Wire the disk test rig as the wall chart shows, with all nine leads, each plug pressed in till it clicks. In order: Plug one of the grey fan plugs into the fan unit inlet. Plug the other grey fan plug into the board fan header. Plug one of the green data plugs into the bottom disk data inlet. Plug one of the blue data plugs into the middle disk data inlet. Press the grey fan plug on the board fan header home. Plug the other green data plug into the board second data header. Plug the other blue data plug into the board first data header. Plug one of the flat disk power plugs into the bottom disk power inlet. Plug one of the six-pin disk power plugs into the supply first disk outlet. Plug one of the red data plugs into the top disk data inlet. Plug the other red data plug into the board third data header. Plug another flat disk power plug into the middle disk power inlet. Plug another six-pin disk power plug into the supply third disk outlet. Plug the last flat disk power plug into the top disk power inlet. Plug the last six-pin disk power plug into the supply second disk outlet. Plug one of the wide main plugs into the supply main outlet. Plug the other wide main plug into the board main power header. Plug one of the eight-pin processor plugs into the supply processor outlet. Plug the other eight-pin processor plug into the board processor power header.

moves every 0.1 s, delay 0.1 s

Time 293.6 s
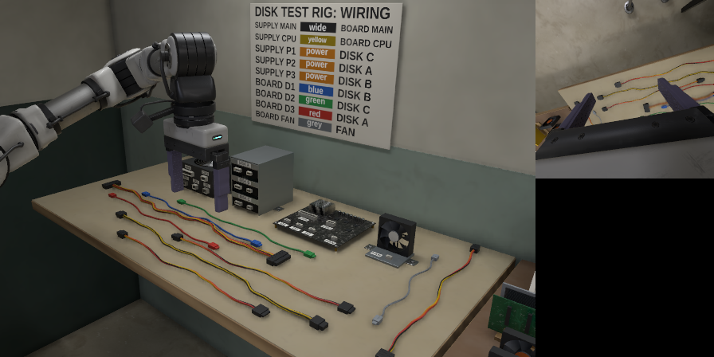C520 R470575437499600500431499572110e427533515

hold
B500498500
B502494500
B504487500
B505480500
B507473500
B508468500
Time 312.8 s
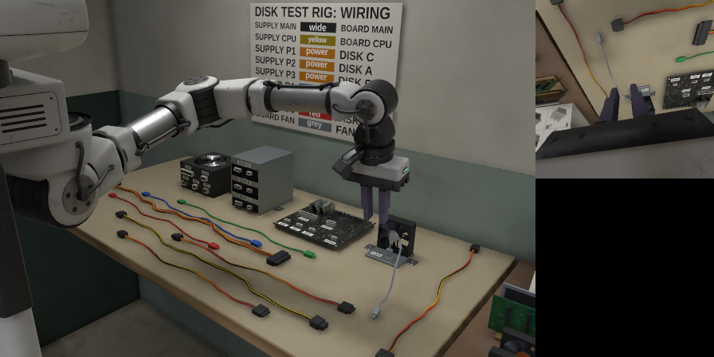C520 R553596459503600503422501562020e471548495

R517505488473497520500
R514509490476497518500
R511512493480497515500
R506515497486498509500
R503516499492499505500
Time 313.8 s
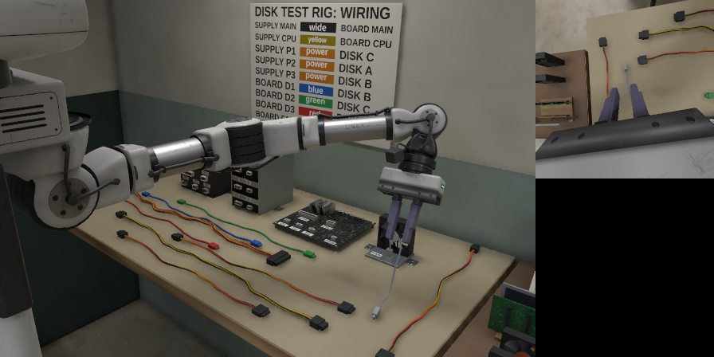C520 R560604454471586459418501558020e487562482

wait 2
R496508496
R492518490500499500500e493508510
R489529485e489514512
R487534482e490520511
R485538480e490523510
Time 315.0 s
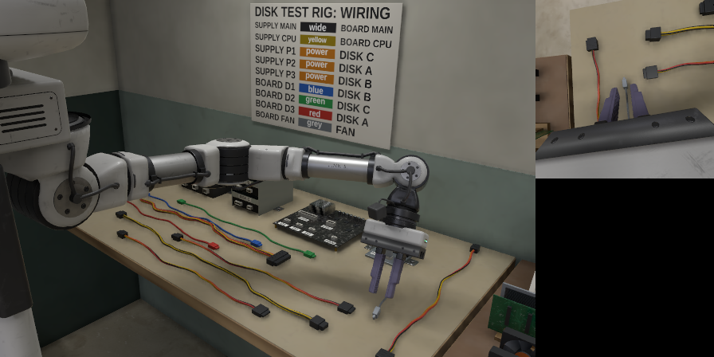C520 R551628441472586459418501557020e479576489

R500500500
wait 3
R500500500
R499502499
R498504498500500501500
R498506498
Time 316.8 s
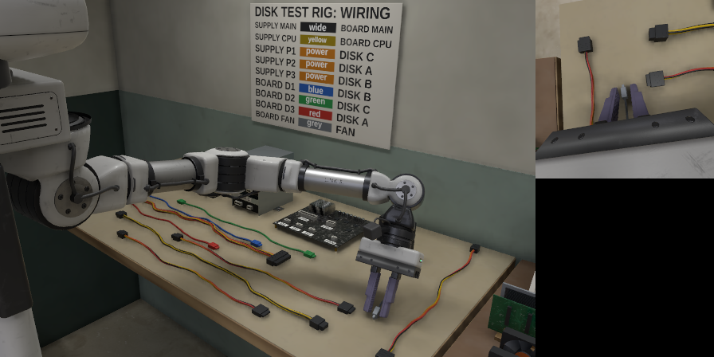C520 R549634439471586458418500557020e479579489

hold
hold
hold
hold
hold
R500500500500500500479
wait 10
R503489505
R507477510500500501500
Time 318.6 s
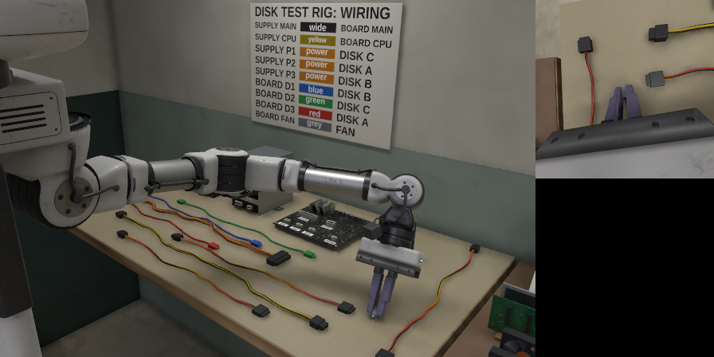C520 R549634439471586458418500557007e479579489

R511462516e507478497
R513454519501501500500e510471495
R516444523502503499500e513464491
R517440525503506498500e515463486
R513446529507512495500e512457487
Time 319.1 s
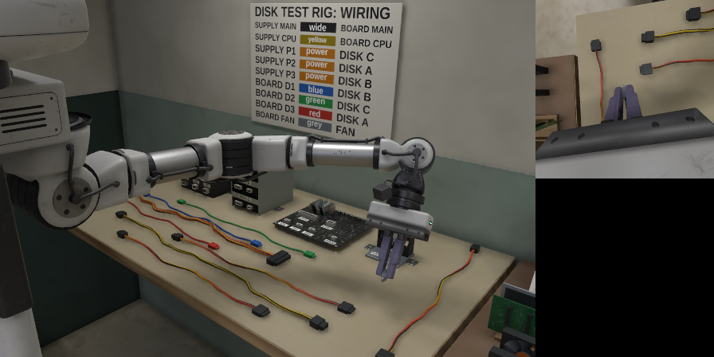C520 R555612448470587460419499559007e484564485

R507457532510519491500e502454493
R498474536513525487500
R491487540513528484500
R485498542512529483500
R484501542510528482500
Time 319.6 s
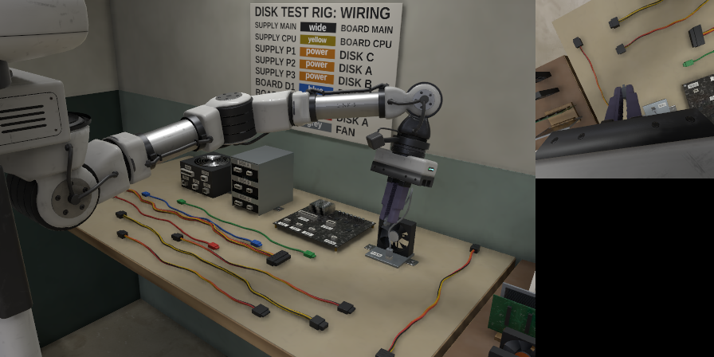C520 R556597466479597487447500585007e477549490

R483503541508528482500e451497535
R483504541506528481500e447501534
R483506541504528481500e444510532
R483508541502528480500e442525530
R484509540500528480500
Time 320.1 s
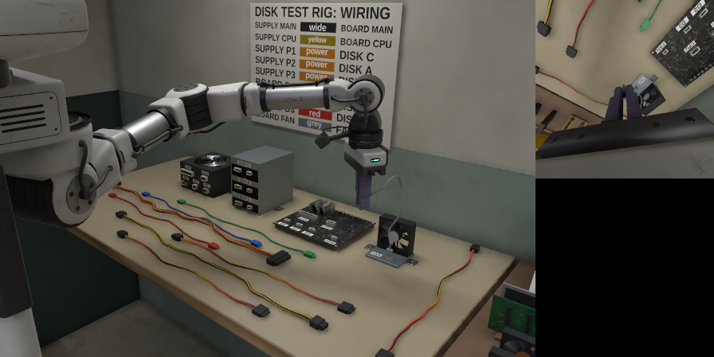C520 R548599486510600500493500600007e451553507

R484511539498527480500
R484513538497527480500
R485516537495528481500
R487521535493528482500
R489527530491527483500e479544497
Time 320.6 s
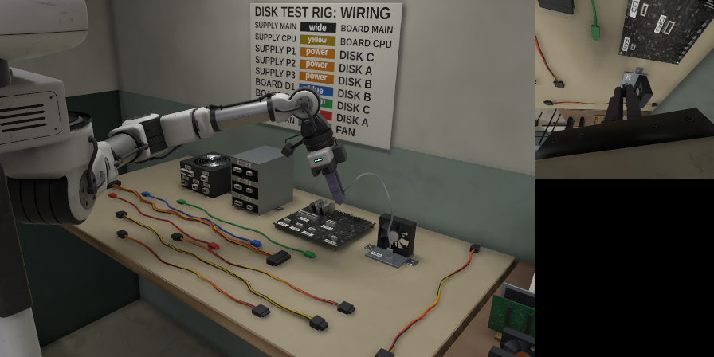C520 R540605505539590482540501592007e428574513

R494534521492523485500
R499536511493518489500
R504532502496511493500
R505523497498506497500
R503512497
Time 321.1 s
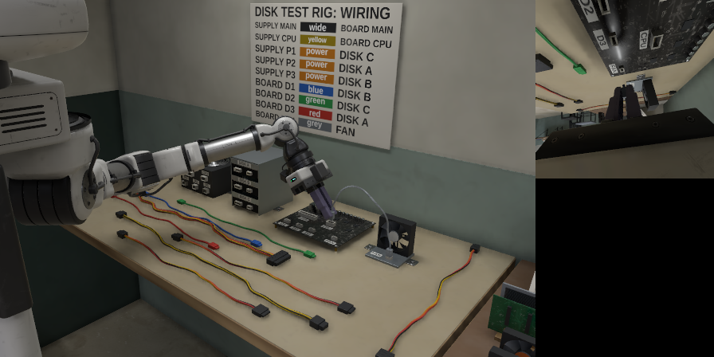C520 R539621512547578458567500575007e427590510

hold
hold
R500500500
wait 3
R502506498499501500500
R504511496
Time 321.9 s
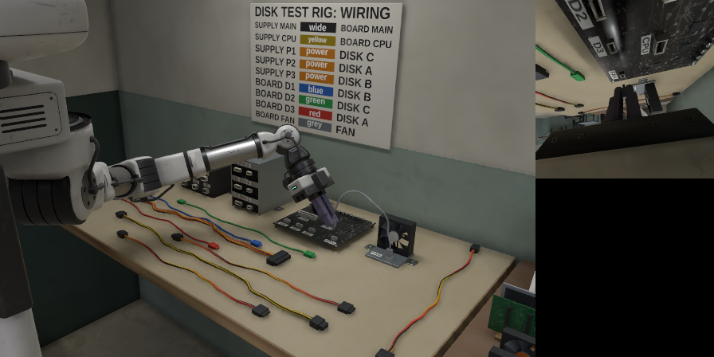C520 R540623512546578457567500574007e427591509

R504513497499501500500
R502510499e500502499
R500508500
R499508500
R499508500
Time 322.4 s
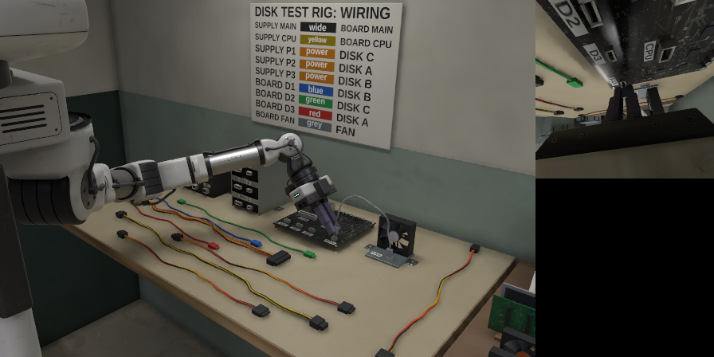C520 R541628510546577456568501573007e428593509

R500509500
R500510500
R500512500
R501511499
hold
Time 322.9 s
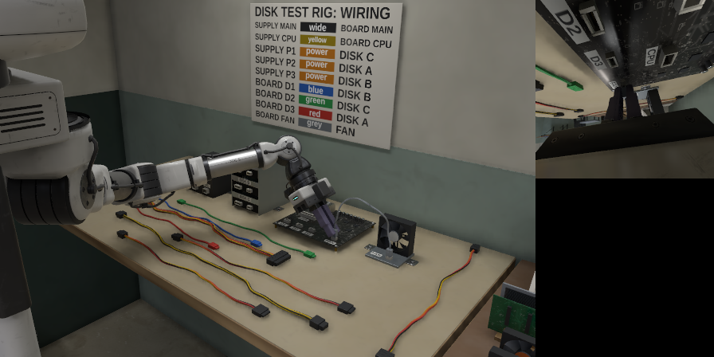C520 R540629511547576455568501573007e428594508

R501506499
R501503500
R500502500
hold
hold
R500500500500500500500
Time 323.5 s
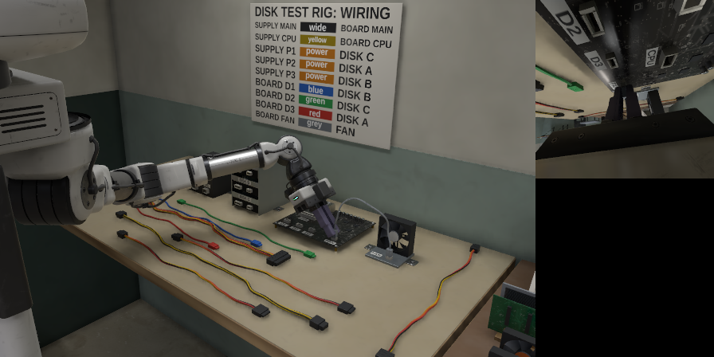C520 R540629511546577456568501573007e428594508

hold
hold
hold
R500500500500500500510
R500500500500500500509
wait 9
R493494507500500500507
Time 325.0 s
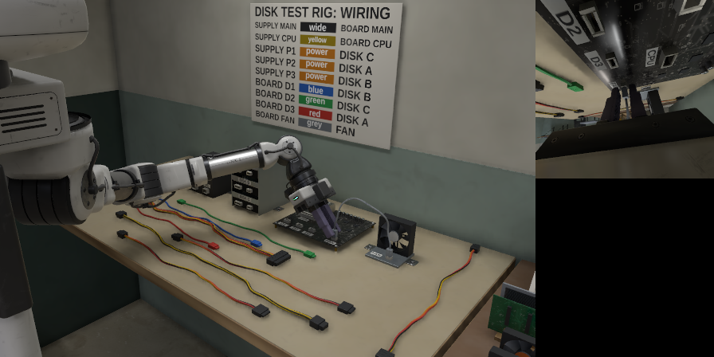C520 R540629511546577456568501573016e428594508

R484487514
R475475522
R471465524500500501500e481480507
R467454522501500502500
R463447517503500503500
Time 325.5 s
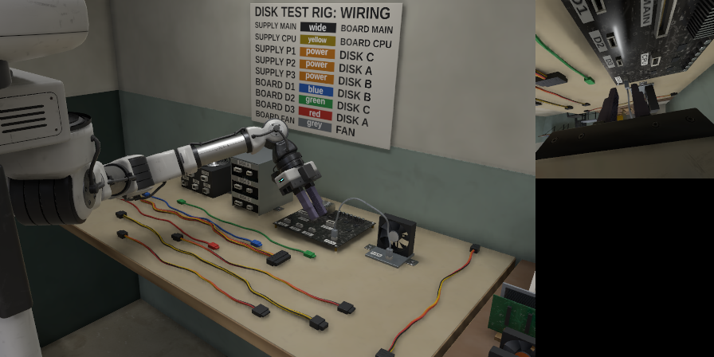C520 R529616520546578456568501573023e420587511

R458445507506500506500
R454449499510500511500e470460505
R450458495514500516500e472452504
R447467496518500520500e474448502
R446477500520500523500e478450498
